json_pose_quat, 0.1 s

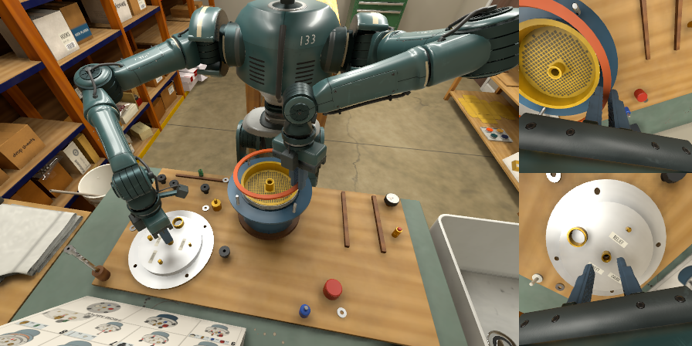R 501 -259 90, 0 1 -100, 65 76 1, 36. L 382 78 223, 7 11 -99, 50 86 12, 10. Base. Camera 774 51 676, -67 -12 -74, -16 99 -1
{"right": {"position": [0.501, -0.259, 0.090], "rotation": [0.002, -0.348, -0.937, -0.005], "gripper": 0.036}, "left": {"position": [0.382, 0.078, 0.223], "rotation": [0.019, 0.261, 0.963, 0.060], "gripper": 0.010}, "base": [0.000, 0.000, 0.000]}

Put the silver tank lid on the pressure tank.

{"right": {"position": [0.501, -0.258, 0.087], "rotation": [0.000, -0.348, -0.937, -0.005]}, "left": {"rotation": [0.019, 0.260, 0.964, 0.060], "gripper": 0.006}}
